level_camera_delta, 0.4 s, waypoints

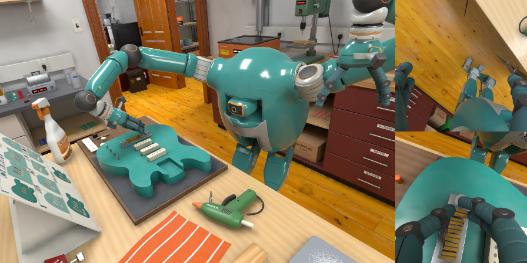R -283 435 865, 54 73 41, 78 -26 -57, 9, tips 0 -16 145, 12 4 145, -12 15 147. L 361 263 570, 0 100 0, -99 0 13, 126, tips 0 75 145, 12 -74 147, -12 -74 147. Base. Camera 1397, -5 48 88, 99 11 0

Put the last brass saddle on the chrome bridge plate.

R499508500500500500491t500503499i500500500m500495498 L500500500 B500500500
